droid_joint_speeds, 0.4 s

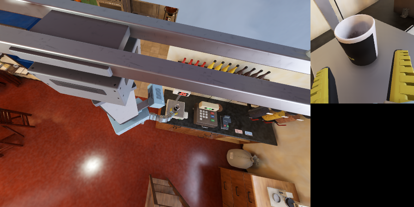R joints 43 -1 -19 25 20 -24 -75, 695 -54 1036, 83 28 -47, 32 -95 0, 92. Torso joints 512. Base. Camera 2 -304 2621, 28 30 -91, 85 -52 9

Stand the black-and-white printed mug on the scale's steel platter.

[0.08, -0.10, 0.04, 0.15, 0.15, -0.15, -0.03, 0.00, 0.000, 0.000, 0.000, 0.000]
